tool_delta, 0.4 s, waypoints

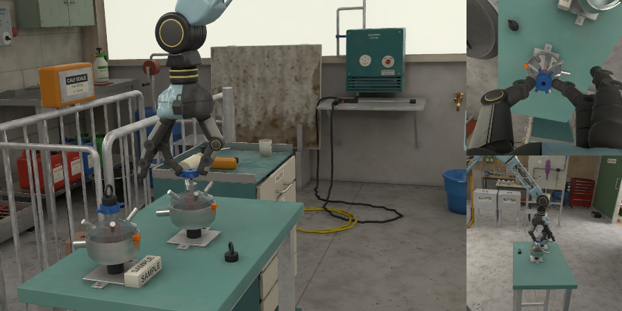R -105 298 1227, 0 100 -1, -99 1 14, 30, tips 0 -29 175, 30 95 176, 0 24 177, -30 106 171. Camera 1302, -1 22 98, 100 4 0

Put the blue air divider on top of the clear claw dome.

R500500516500500500499t500499500i500500500m500501500r500500500
